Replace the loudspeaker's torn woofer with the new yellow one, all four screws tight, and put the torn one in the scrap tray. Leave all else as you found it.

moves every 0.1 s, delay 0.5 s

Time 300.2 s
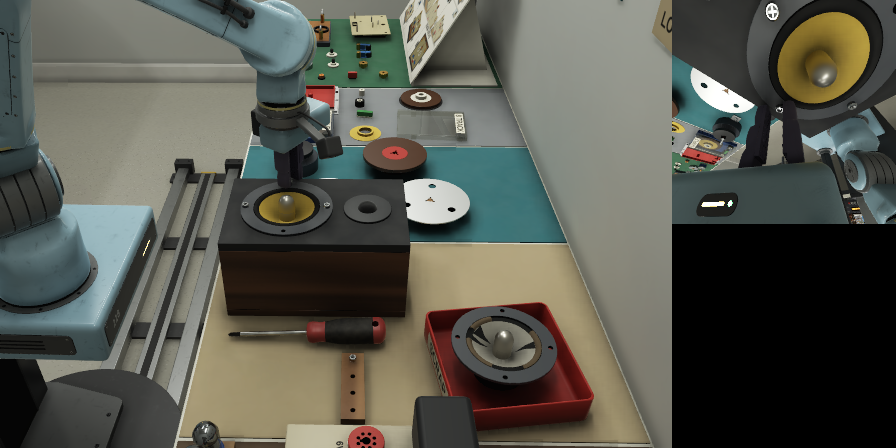C537 R483628446499600500448499415015e410543433

hold
R500500500500501500497
hold
hold
R500500501500522500500
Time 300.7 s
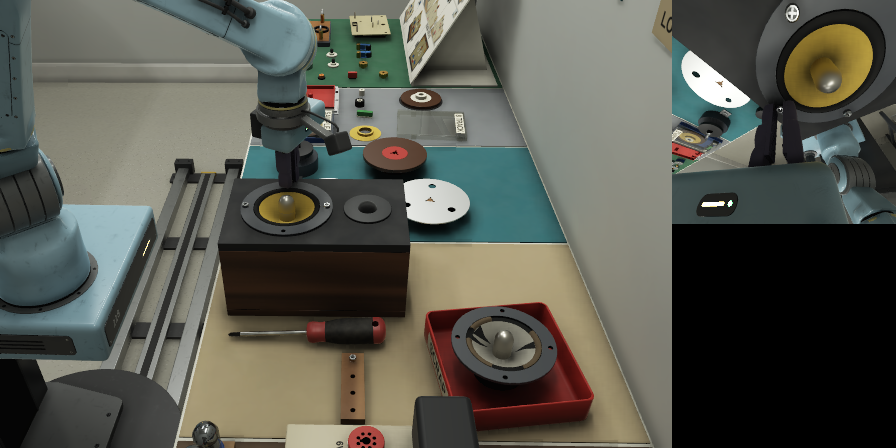C537 R483628446499600499455499411008e411543432

R499500502500545500500
R499500502500554500500
R499500502501554500500
R500500502501553500500
R500500502500553500500
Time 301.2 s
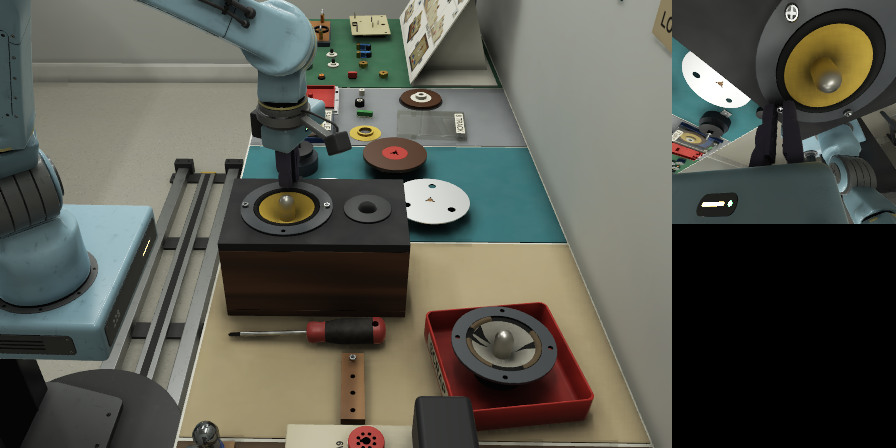C537 R483628446499600499452499413008e411543433

R500500502500552500500
R501500502500552500500
R501500502500552500500
R502500502500552500500
R502500502500552500500
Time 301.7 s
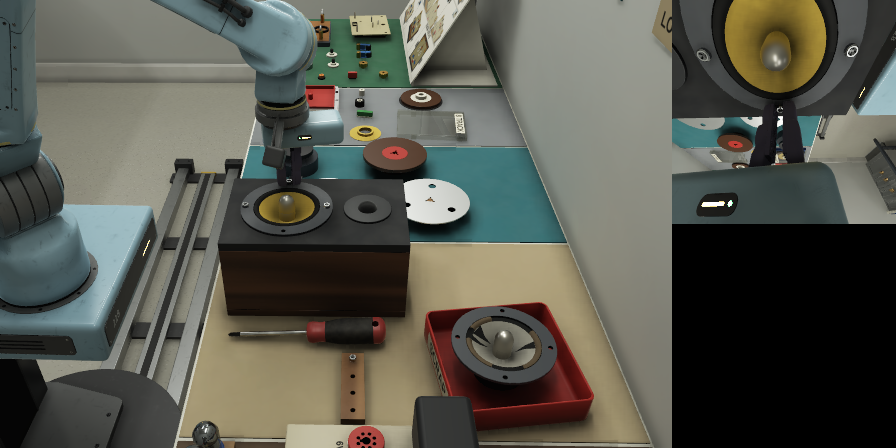C537 R482628447499600501400499492008e410542439

R502499501500552500500
R502499501500551500500e501500502
R502499501500551500500
R502499500501552500500
R502499500501552500500
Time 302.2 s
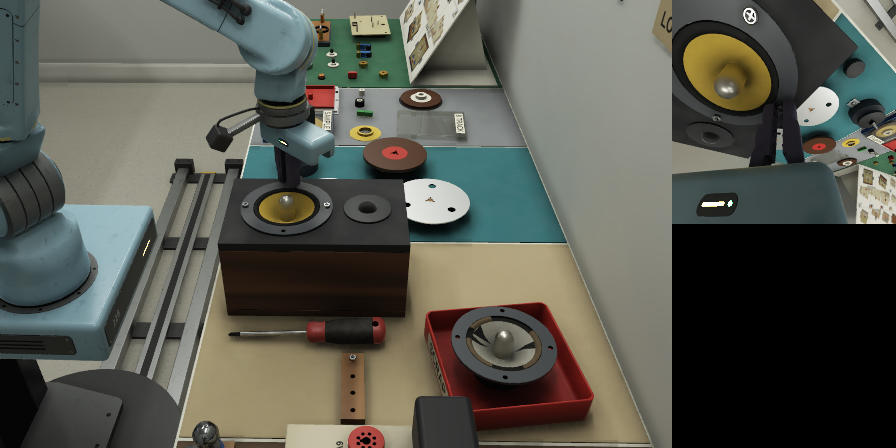C537 R483628448500600501438499578008e410541444

R502499500500551500500
R502499499500552500500
R502499499501552500500
R502499499501553500500
R501499499500552500500
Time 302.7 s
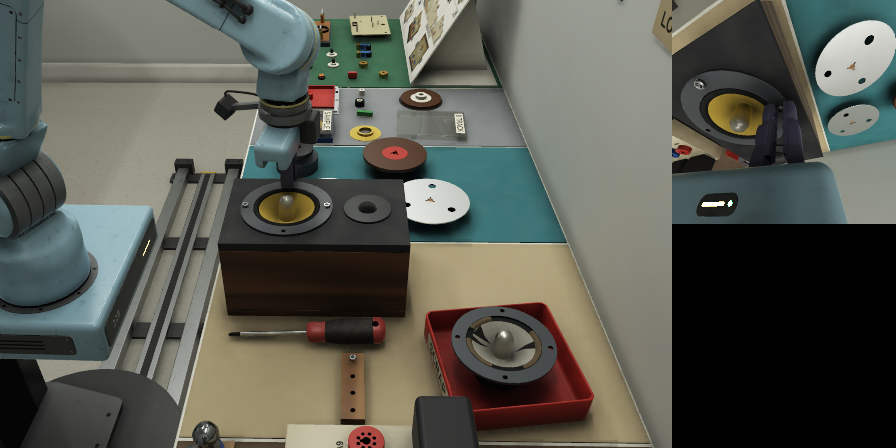C537 R484628448500600501529499596008e411541446

R501499498500551500500
R500499498501552500500
R500499498501552500500
R500499499500551500500
R499499499500552500500
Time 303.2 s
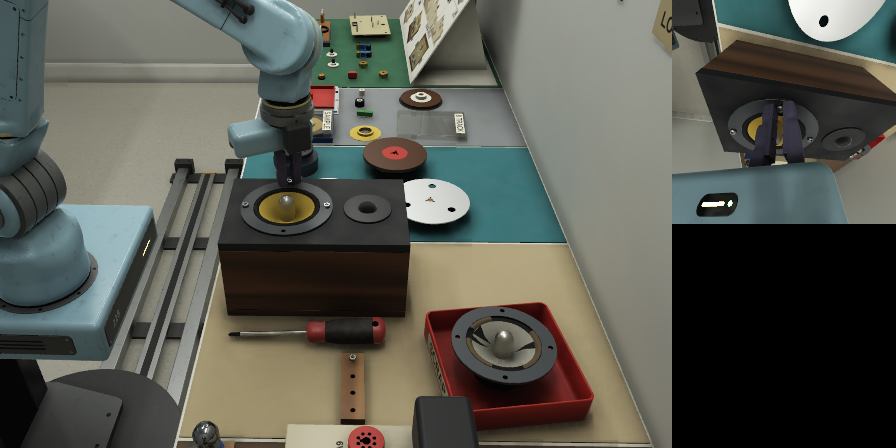C537 R484628447500600500595500530008e411541449

R499499499500553499500
R499499499500551499500e498499501
R499499499501552500500
R499499500501544500500
R500499500500524500500
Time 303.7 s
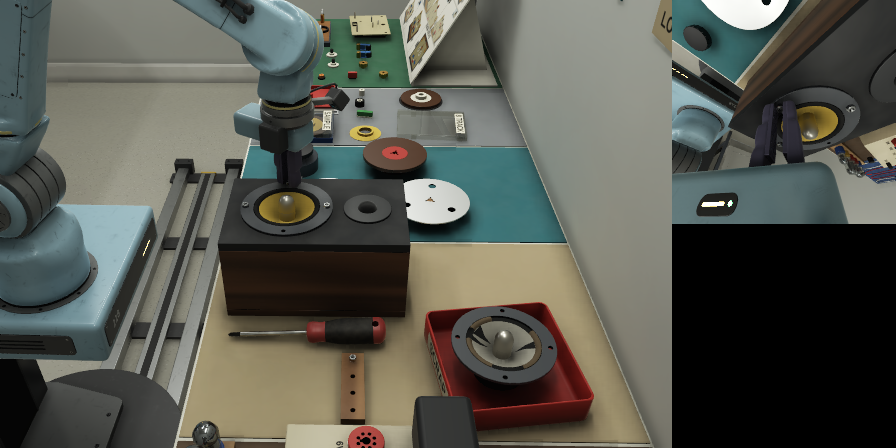C537 R484628447500600499579500439008e412540452

R500499500500507499507
R500499500500501499500
hold
hold
hold
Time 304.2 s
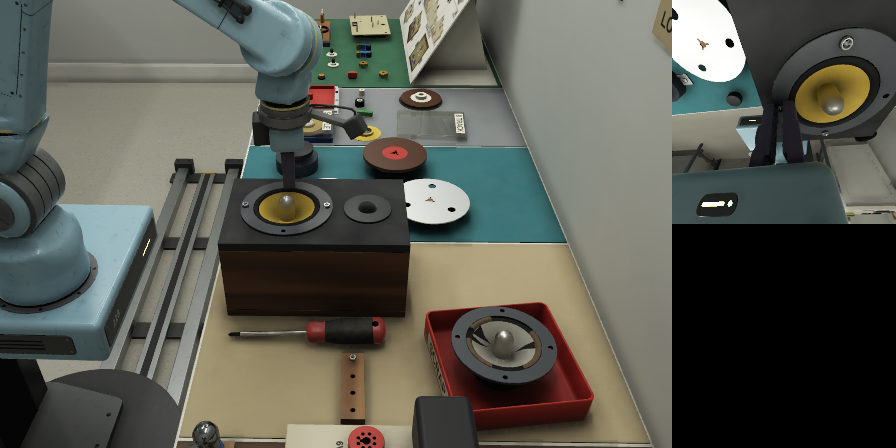C537 R484628446499600500504500400008e412540453

hold
R501500499500493500500
R501500498500484500500
R502500499500469500500
R502500500500456500500
R502500501499450500500
R502500502499448500500
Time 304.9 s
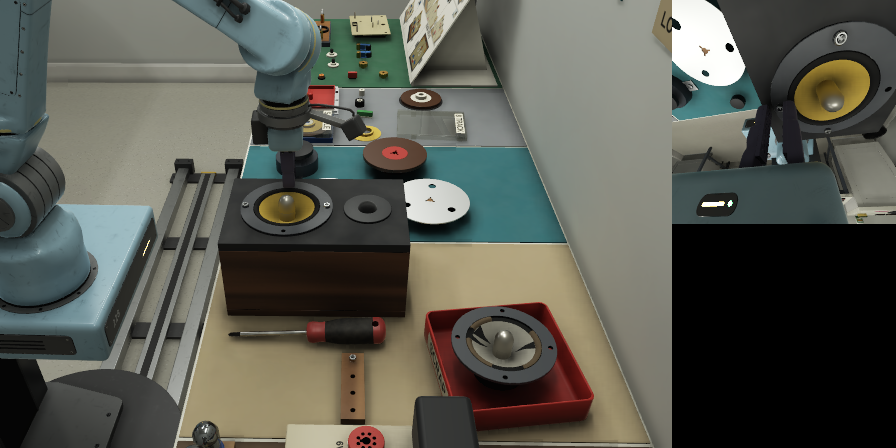C537 R484628446500600499502499400015e411540453

R502500503500447501500
R502500502500448501500
R501500502500448500500
R500500503500448500500
R500500503499448500500
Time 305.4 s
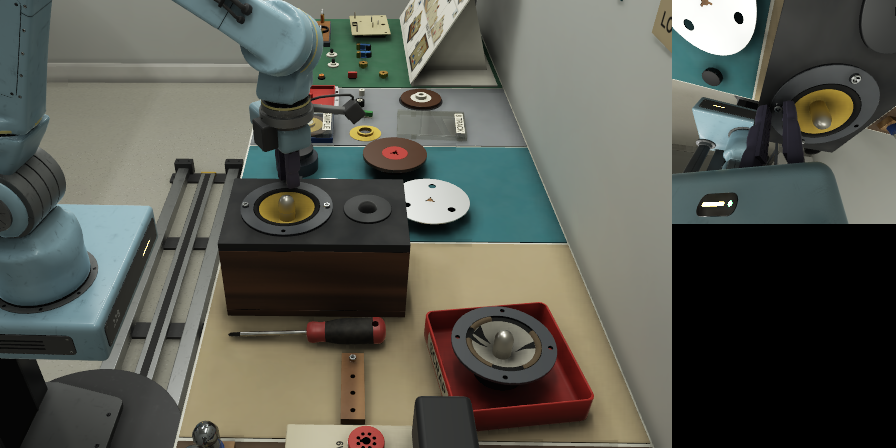C537 R484628446501600499559499420015e412540452

R500500503499449500500e499501493
R499500503500448500500
R498501502500448500500
R497501502500448500500
R497500502500448500500
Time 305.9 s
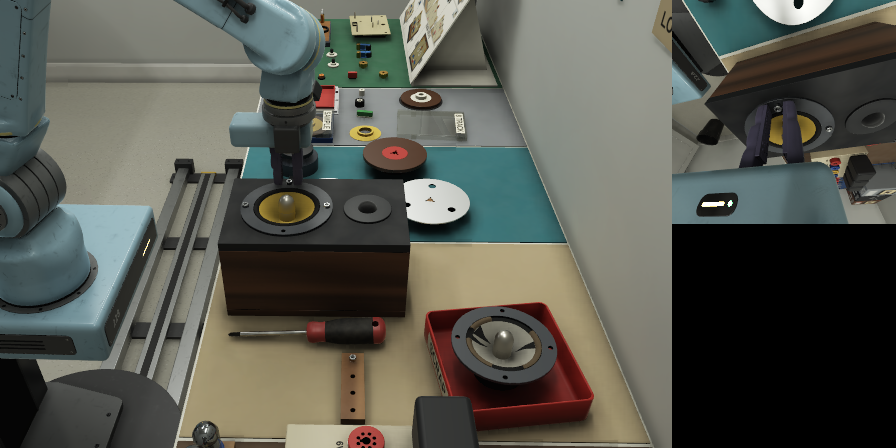C537 R485628447501600500600499505015e412541450

R498500501499448500500
R497500500499448500500
R497500500500448500500
R497500499500448500500
R497500499500448500500
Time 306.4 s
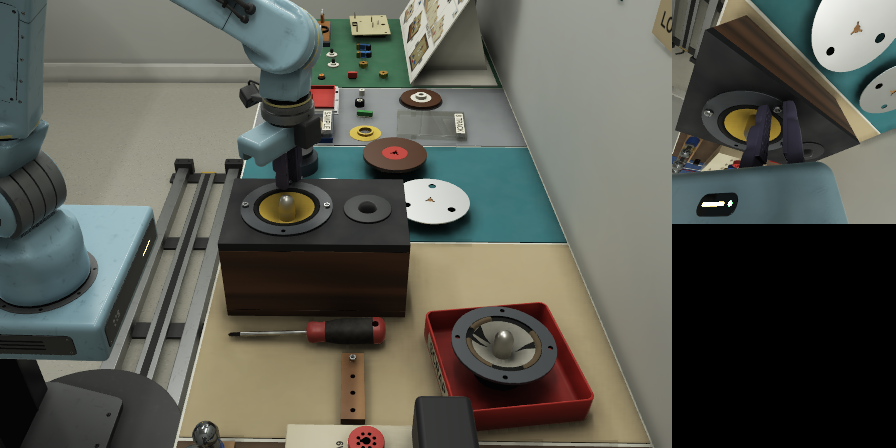C537 R484628449500600501553499585015e411541447

R498500498500449500500
R498500498500448500500e498500491
R499500498500448499500
R499500497500448499500
R499500497499448500500
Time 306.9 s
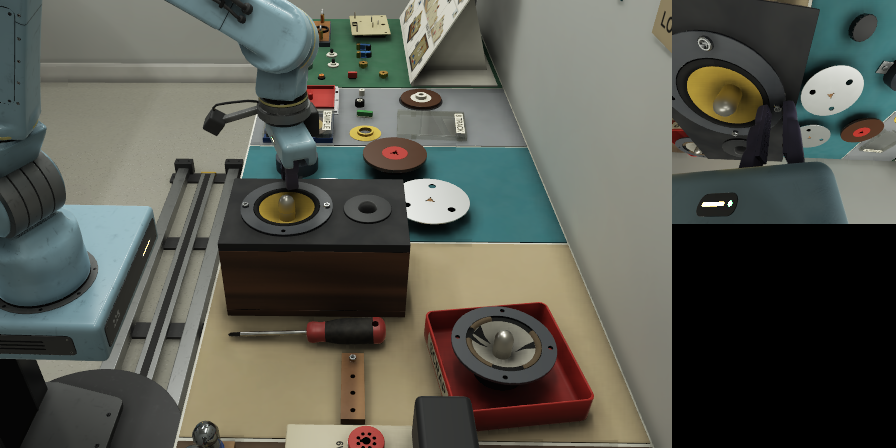C537 R483628449500600501460499592015e410541445

R500500497499448500500
R501500497500448500500
R502500497500446500500e501503486
R502501498500449500500
R502500499500452500500
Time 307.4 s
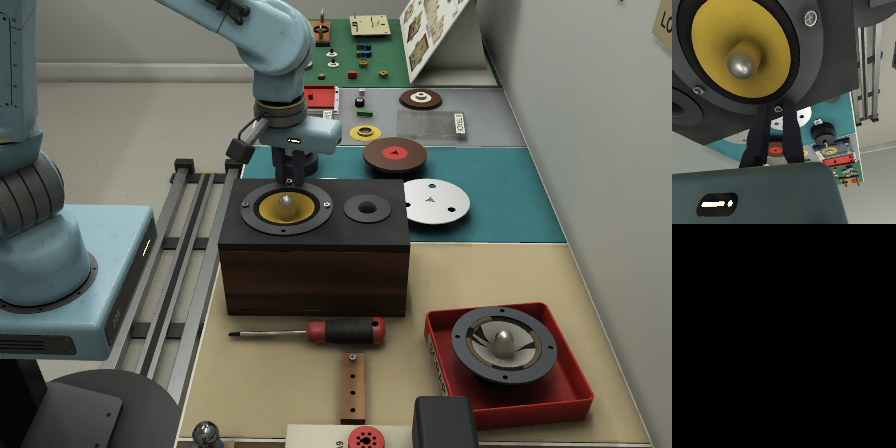C537 R482628448500600501402500519015e410541441

R502500501500465500500
R501500501500483500500
R501500501500496500492
hold
hold
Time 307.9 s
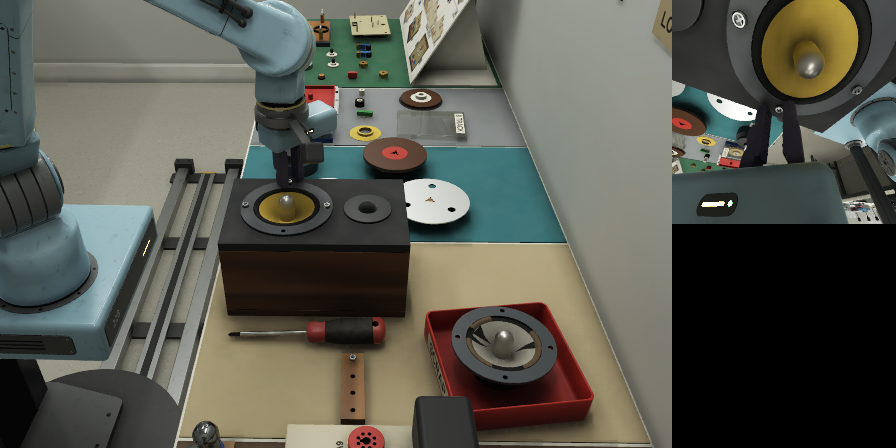C537 R483628446499600500429499429015e410542435

R501500500500501500497
hold
hold
hold
hold
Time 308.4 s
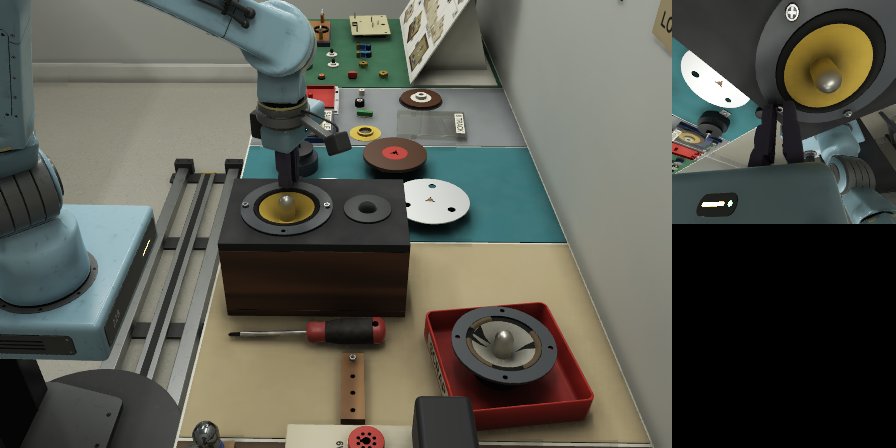C537 R483628446499600499456499410008e411543433

R500500501500523499500
R499500501501546500500
R499500502501555500500
R499500502500555500500
R500500502500553500500
R500500502500552500500
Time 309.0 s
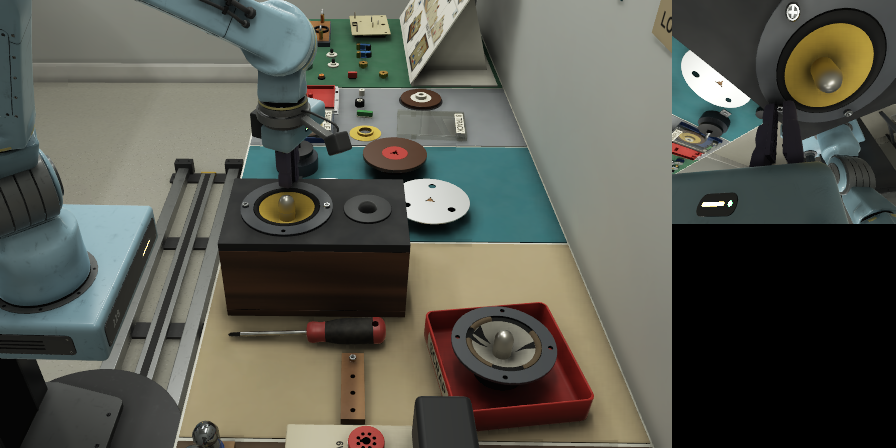C537 R483628446499600499452499412007e411543433

R500500502500551500500
R501500502500552500500
R501500502500552500500
R501500502500552500500
R501500502500552500500e501500503
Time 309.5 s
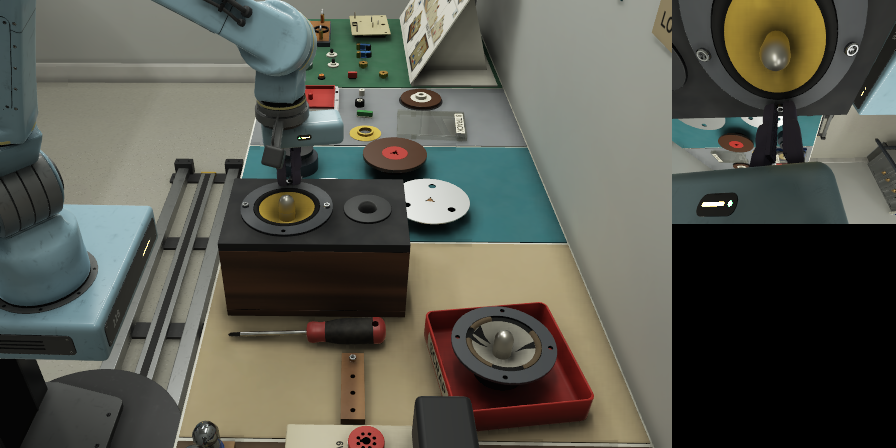C537 R483628447499600501400500493007e410541439

R502500501501552500500
R502500501501552500500
R502500501500552501500
R502500500500552501500
R502500500501552500500
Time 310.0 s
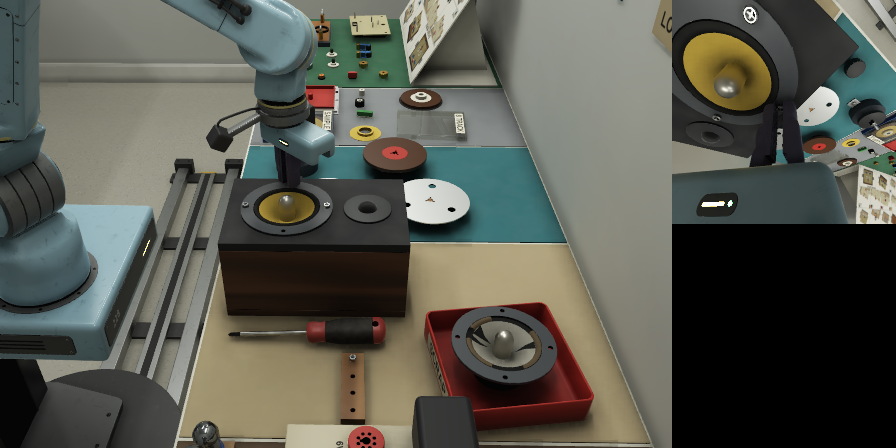C537 R483628448500600500437500578007e410541444

R502500500501552500500
R502500500500552500500
R502500499500552500500
R501500499501552500500
R501500499501552500500
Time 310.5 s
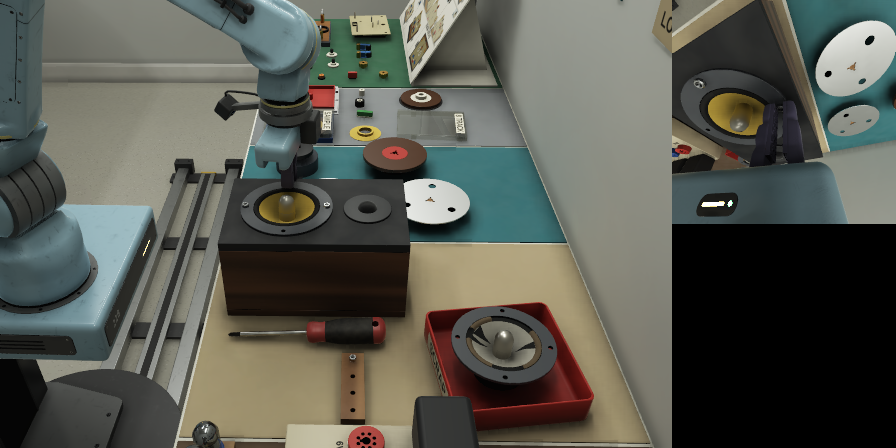C537 R484628448500600500529500596007e411541446

R501500499500551500500
R501500499500552500500
R500500499501552499500
R500500499501552499500
R500500499500551500500e500500500
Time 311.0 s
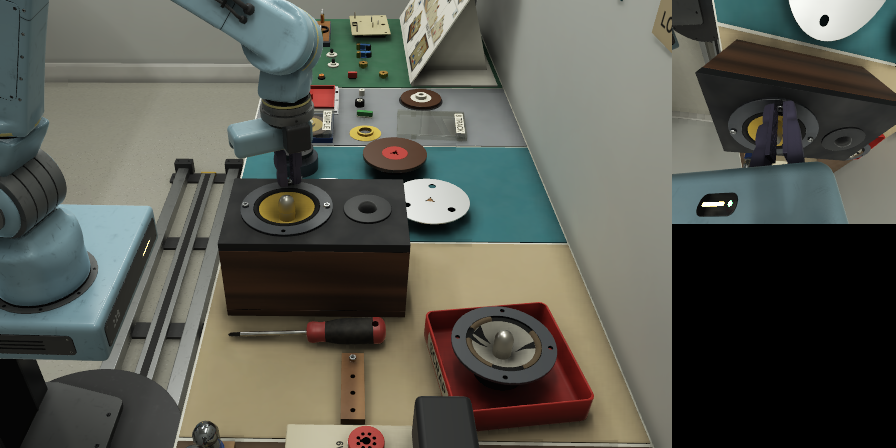C537 R484628447500600500595500530007e411541449

R499499499500552500500
R499499499501552499500
R499499500501552499500
R499499500500544500500
R500499500500524500500
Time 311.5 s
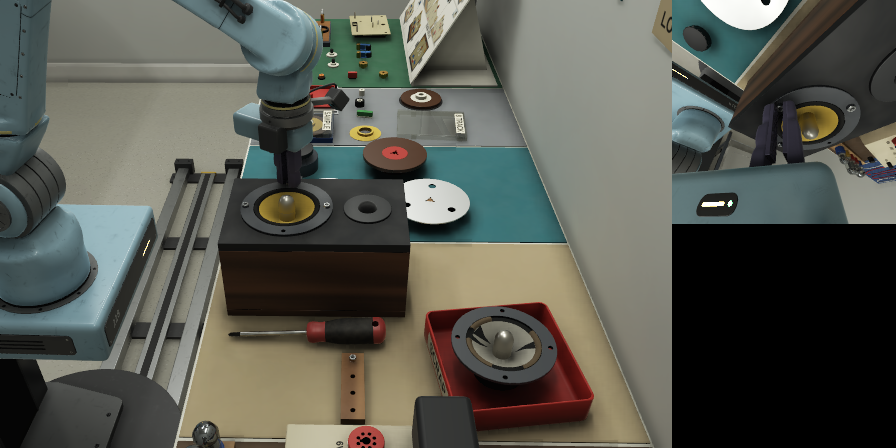C537 R484628447500600499579499439007e412540452

R500499500500507499508
hold
hold
hold
hold
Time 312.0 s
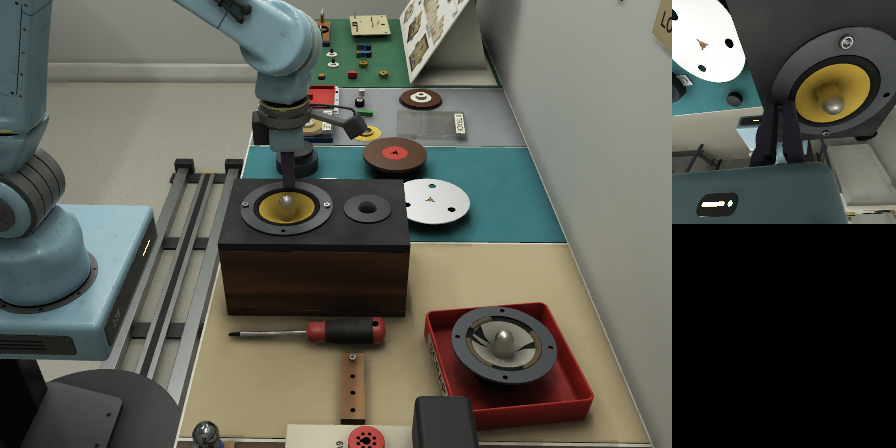C537 R483628446499600499504499400007e411540453

hold
R501500499500493500500
R501500498500484501500
R502500499500469501500
R503500500500456500500
R502500501500450500500
R502501502500448500500
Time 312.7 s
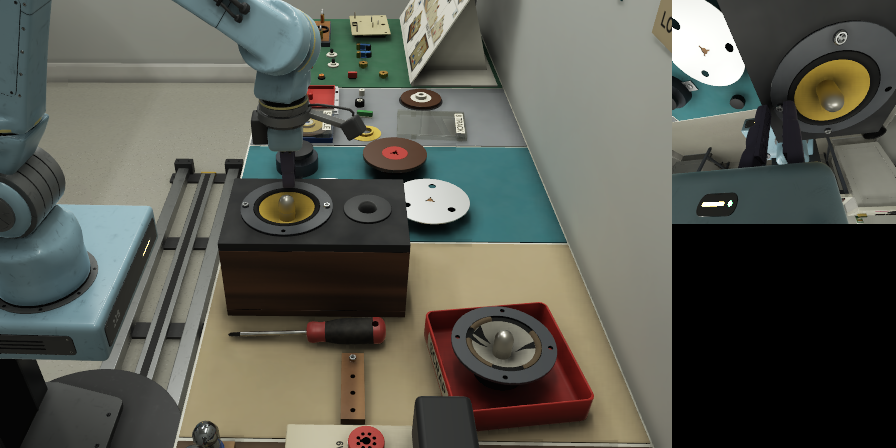C537 R484628446500600499502499400015e411540453

R502501502500448500500
R502500502500448500500
R501500503500448500500
R500500503499447500500
R500500503499448500500
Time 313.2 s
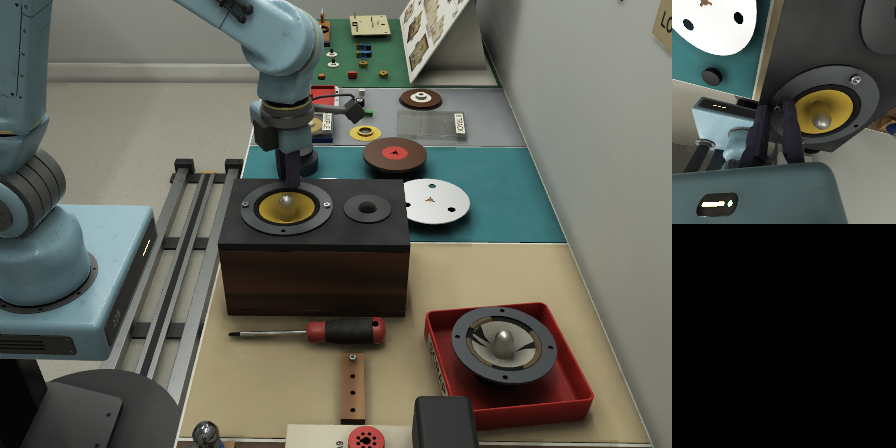C537 R485628446500600499560499420015e412540452

R499500503500448500500
R499500502500448500500e499500492
R498500502499448500500
R498500502499449500500
R498500503500448500500
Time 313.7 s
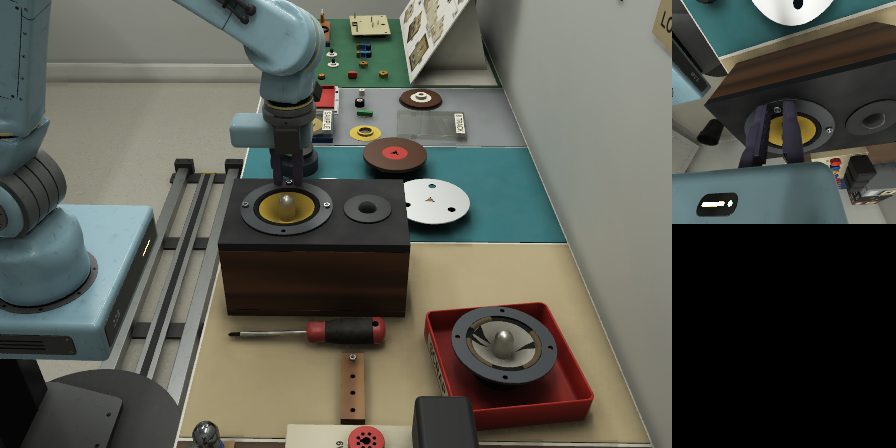C537 R485628447501600500600499504015e412541450

R497500500500448500500
R497501500499448500500
R497500500499449500500
R497500500500448500500
R497500499500448500500
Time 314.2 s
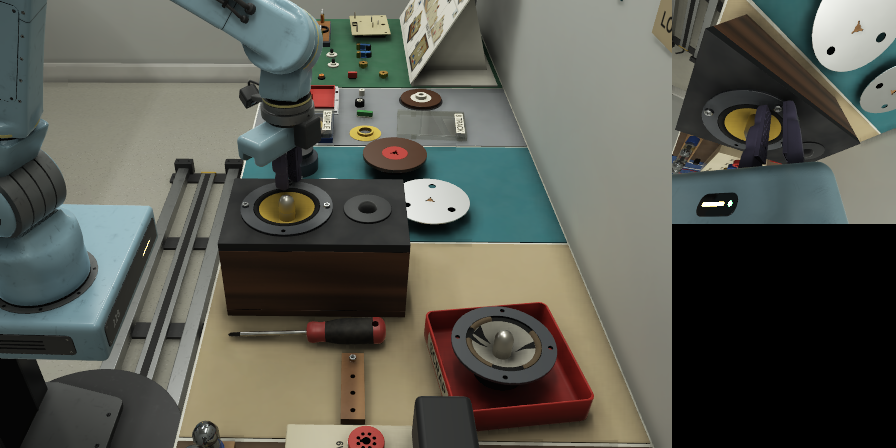C537 R484628449501600500553499585015e411541447

R497501498500448500500
R498500498500448500500e498501491
R499500497500449500500
R499500497499449500500
R500500498500449499500
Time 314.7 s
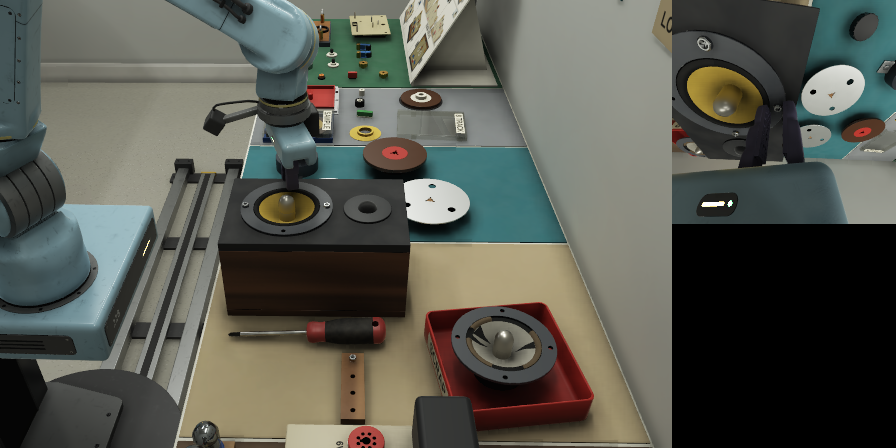C537 R483628449500600501460499592015e410541445

R500500497500447500500
R501500496500447500500
R501500497500446500500
R502500498500449500500e501503486
R503500500500453500500
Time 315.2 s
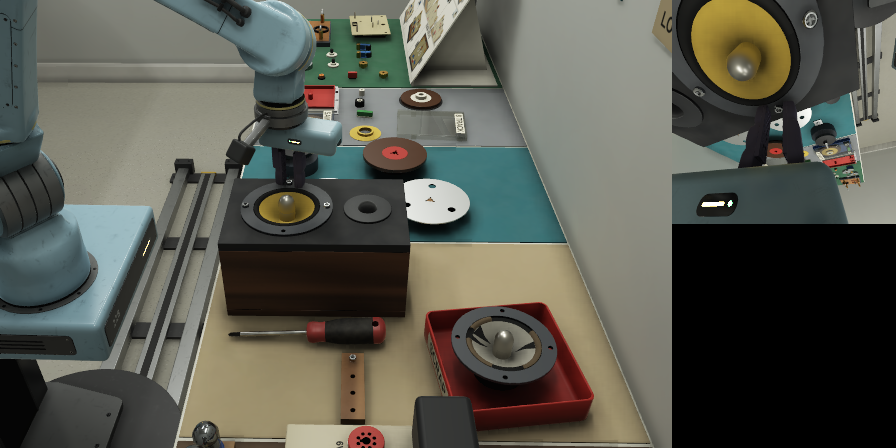C537 R482628447499600500402499520015e410541441

R502500501500465500500
R501500501500483500500
R501500501500496500491
hold
hold
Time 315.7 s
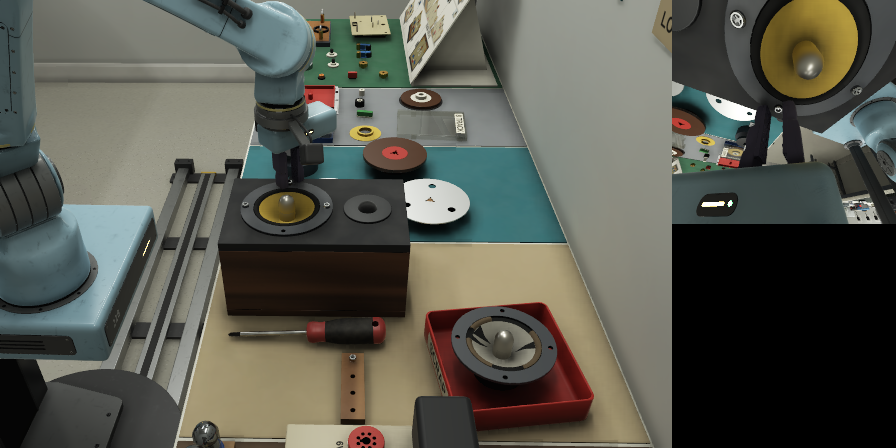C537 R483628446499600500429499429015e410542435

hold
hold
R500500500500501499497
hold
hold
